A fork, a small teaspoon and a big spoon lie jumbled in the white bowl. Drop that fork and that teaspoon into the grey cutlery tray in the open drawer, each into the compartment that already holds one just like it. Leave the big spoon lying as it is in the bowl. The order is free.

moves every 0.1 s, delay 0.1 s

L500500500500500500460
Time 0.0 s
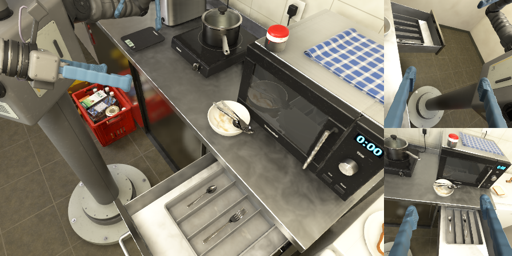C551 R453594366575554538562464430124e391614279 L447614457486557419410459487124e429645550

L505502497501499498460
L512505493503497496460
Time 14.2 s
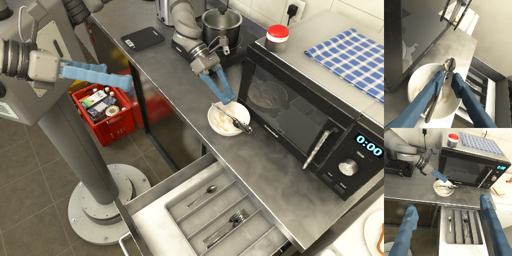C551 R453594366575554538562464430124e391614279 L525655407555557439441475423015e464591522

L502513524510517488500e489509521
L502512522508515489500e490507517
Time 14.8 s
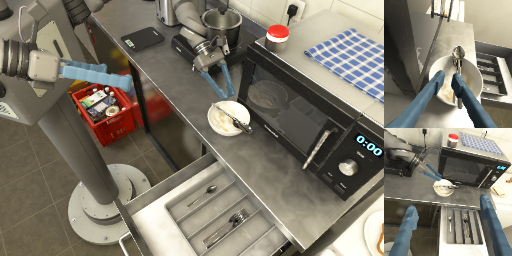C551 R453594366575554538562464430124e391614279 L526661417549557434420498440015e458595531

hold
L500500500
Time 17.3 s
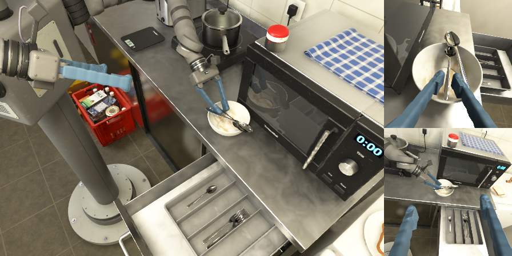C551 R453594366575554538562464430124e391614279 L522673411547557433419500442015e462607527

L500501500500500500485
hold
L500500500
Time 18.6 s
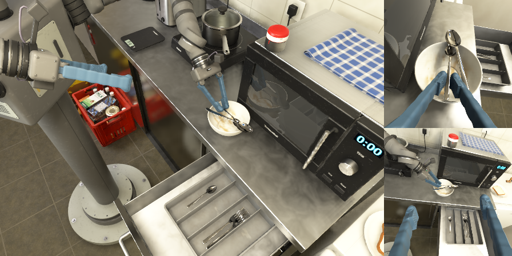C551 R453594366575554538562464430124e391614279 L522671412543567439419500442007e464597524

L502494518
L501492518503500502500e492497512
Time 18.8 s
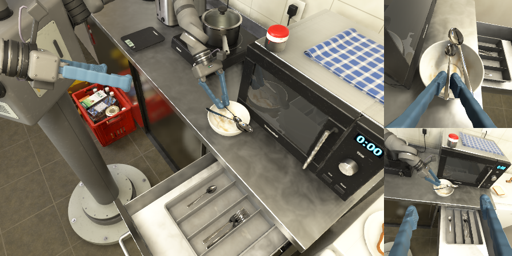C551 R453594366575554538562464430124e391614279 L522670415541570442419500442007e463594523

L499485514501500501500e491500514
L498478509500500500500
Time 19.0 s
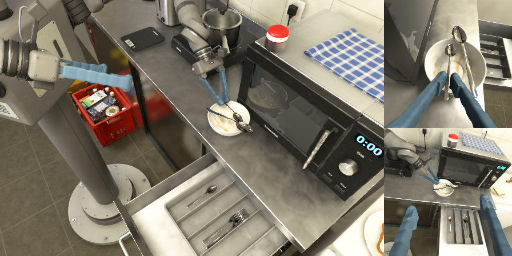C551 R453594366575554538562464430124e391614279 L522668418541571443419500442007e462593525

L496471503497500498500
L495469499496500497500
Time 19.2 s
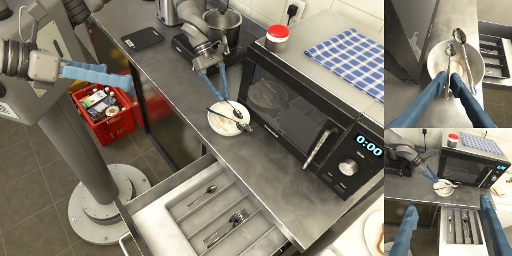C551 R453594366575554538562464430124e391614279 L522665419541571443419500442007e460593528

L496477498
L498487499
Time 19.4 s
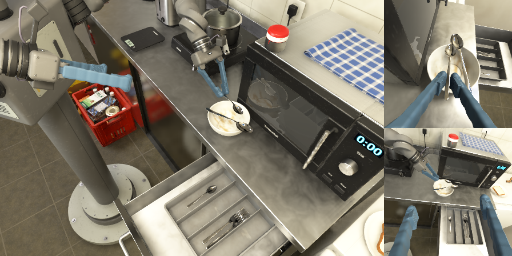C551 R453594366575554538562464430124e391614279 L521659419542569441419500442007e459592530

hold
L500499500
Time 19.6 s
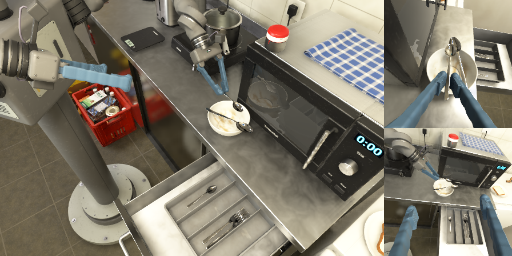C551 R453594366575554538562464430124e391614279 L521657419543568441419500442007e458592530

hold
hold
L496500490499497501500
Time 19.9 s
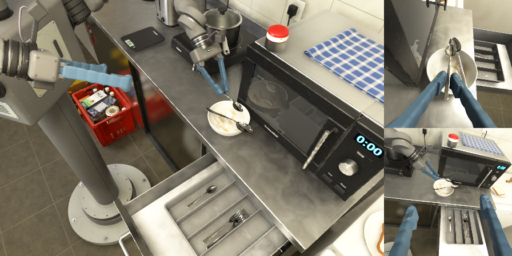C551 R453594366575554538562464430124e391614279 L521657419543568441419500442007e458592531

L492499479499493501500
L485499463498488502500
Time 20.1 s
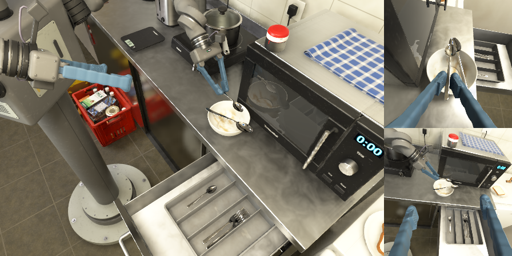C551 R453594366575554538562464430124e391614279 L520657418543568441419500441007e458592530

L481498451498484503500e525496456
L477498442497481503500e529495442
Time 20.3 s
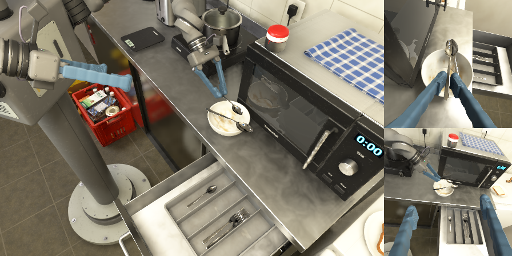C551 R453594366575554538562464430124e391614279 L519657413545568443422498437007e461592527

L475499438496480504500e529494431
L472504437496479504500e527496423
